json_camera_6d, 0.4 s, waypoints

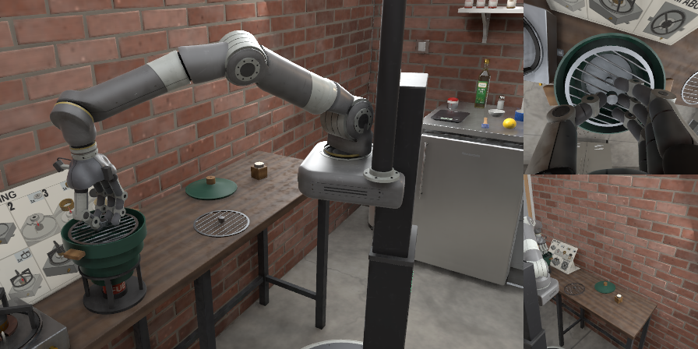R -400 111 1172, 6 89 44, 41 -43 81, 16, tips 0 -19 175, 30 14 176, 0 21 178, -30 14 176. Camera 762, -2 -93 -37
{"arm": {"position": [-0.400, 0.111, 1.172], "rotation": [-0.910, -0.129, 0.393, 0.409, -0.429, 0.805], "gripper": 0.016, "thumb": [0.000, -0.019, 0.175], "index": [0.030, 0.014, 0.176], "middle": [0.000, 0.021, 0.178], "ring": [-0.030, 0.014, 0.176]}}

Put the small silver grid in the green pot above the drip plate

{"arm": {"position": [-0.400, 0.116, 1.176], "rotation": [-0.911, -0.132, 0.391, 0.408, -0.424, 0.808], "gripper": 0.001, "thumb": [0.000, -0.013, 0.173], "index": [0.030, 0.014, 0.176], "middle": [0.000, 0.011, 0.175], "ring": [-0.030, 0.014, 0.176]}}
